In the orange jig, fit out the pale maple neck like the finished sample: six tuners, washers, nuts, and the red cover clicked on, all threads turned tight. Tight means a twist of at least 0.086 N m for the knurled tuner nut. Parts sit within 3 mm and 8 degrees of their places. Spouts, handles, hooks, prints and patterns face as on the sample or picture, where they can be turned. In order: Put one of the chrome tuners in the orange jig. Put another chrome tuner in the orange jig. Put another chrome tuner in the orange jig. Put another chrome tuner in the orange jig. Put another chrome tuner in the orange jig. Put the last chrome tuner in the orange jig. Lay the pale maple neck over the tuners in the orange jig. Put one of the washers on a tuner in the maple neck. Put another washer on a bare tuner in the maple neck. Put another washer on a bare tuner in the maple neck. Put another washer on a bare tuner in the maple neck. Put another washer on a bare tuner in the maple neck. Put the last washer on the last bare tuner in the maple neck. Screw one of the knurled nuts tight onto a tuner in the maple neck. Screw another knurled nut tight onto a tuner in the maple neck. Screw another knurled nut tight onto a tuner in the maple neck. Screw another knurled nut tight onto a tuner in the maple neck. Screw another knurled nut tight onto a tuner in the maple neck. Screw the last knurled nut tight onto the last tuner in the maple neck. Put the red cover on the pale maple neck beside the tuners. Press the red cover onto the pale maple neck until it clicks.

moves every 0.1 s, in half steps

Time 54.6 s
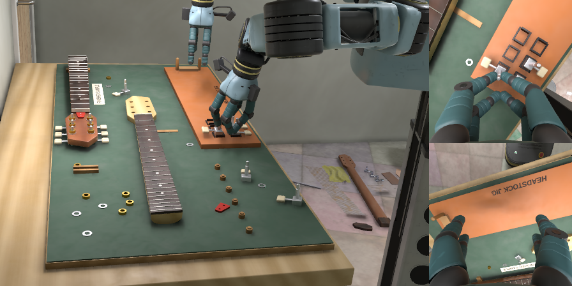C523 R496611661500600500494500400112t519434631i519566631m481566631r481434631e562561699 L514627571480597514574506567003t519507632i519488632m481494630r481506630e532552490

L504498511473498492500
L504498511479498492500
L505498507489500492500
L501498504496500491500
L500500500500500488500
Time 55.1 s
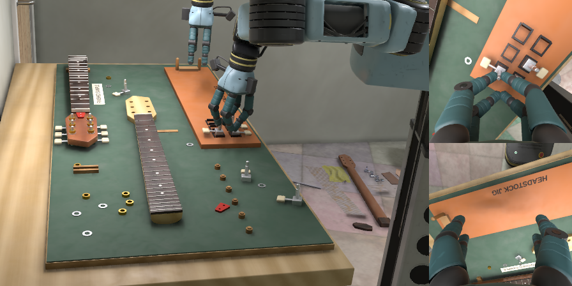C523 R496611661500600500494500400112t519434631i519566631m481566631r481434631e562561699 L514627573486599500574510567003t519507632i519488632m481494630r481506630e527550499

L496502499503500486500t500494497i500510496m500505497r500494497
L498502498504500489500t500498499i500503499m500502499r500498499
L498502498t500501500i500499500m500499500r500501500
Lt500503500i500497500m500497500r500503500
Lt500505500i500495500m500495500r500505500
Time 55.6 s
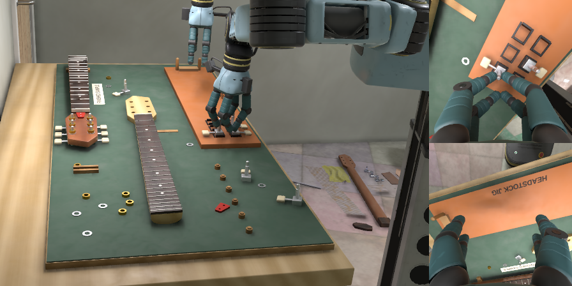C523 R496611661500600500494500400112t519434631i519566631m481566631r481434631e562561699 L513627573493600502574504567007t519509632i519486632m481492630r481508630e527551499

Lt500508499i500494499m500494500r500506500
Lt500505500i500498500m500494501r500505501
Lt500502500i500501500r500504501
Li500503500
hold
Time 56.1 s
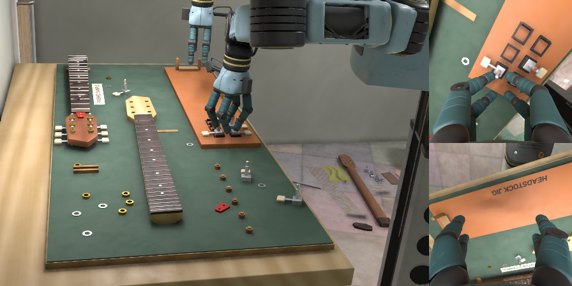C523 R496611661500600500494500400112t519434631i519566631m481566631r481434631e563561699 L513627573493600502574504567015t519515632i519484632m481486631r481514631e527551499

hold
L504490493498498500500t500500499
L506480483498498498500t500501499i500499499m500498500r500502500
L511472464497494495500
L515472444496492491500i500499500
